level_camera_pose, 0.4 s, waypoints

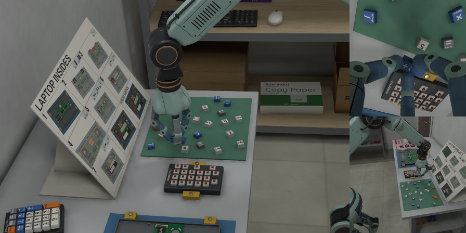R -75 893 1141, 0 100 -1, 96 0 -28, 16, tips 0 -15 146, 14 8 146, -14 8 146. Base. Camera 960, -5 59 81, 100 8 0
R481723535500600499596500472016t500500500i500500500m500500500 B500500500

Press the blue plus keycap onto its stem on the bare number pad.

R491724519500600500599500485001t500502499i497499499m503499499 B501501500
